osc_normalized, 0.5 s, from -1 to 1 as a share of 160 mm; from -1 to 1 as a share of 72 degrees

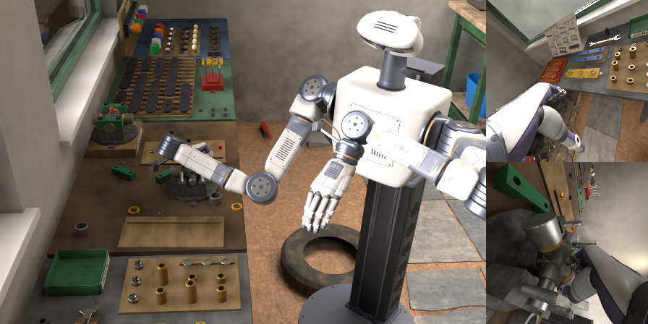R 268 -514 73, -45 48 -75, -73 -68 0, 20, tips 14 23 124, 15 72 125, 7 45 63, -10 43 56, -22 42 51. L 476 74 302, 0 0 -100, -100 0 0, 96, tips 15 12 123, 21 -106 124, 4 -106 125, -13 -107 122, -28 -104 102. Base. Camera 1382 618 1085, -64 -56 -52, -66 75 1

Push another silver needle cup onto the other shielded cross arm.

[0.000, 0.000, 0.000, 0.000, 0.000, 0.000, 0.49, -0.031, -0.276, 0.107, -0.043, 0.280, 0.117, 0.000, 0.000, 0.000, 0.000, 0.000, 0.000, 0.000, 0.000, 0.000, 0.000, 0.000, 0.000, 0.000, 0.000, 0.000, -1.00, 0.000, 0.000, 0.000, 0.000, 0.000, 0.000, 0.000, 0.000, 0.000, 0.000, 0.000, 0.000, 0.000, 0.000, 0.000, 0.000, 0.000, 0.000]
